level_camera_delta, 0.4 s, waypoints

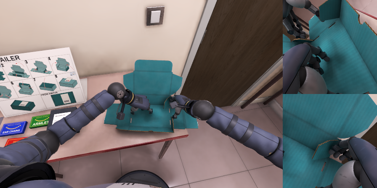R 158 619 347, -26 96 1, 3 0 100, 76, tips 15 1 124, 20 92 125, 4 92 125, -12 93 122, -28 94 107. L 2 646 342, 0 100 8, -100 0 -3, 52, tips 15 -1 124, 15 -92 125, 6 -44 75, -10 -40 66, -21 -39 60. Base. Head 9 54. Camera 662, 0 81 58, 100 0 0

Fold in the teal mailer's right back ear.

R466501508499509482501t501500500i502500501m500500500r500500500l500500500 L497513499499500500485t504489501i501506501m500500500r500500500l500500500 B500500500
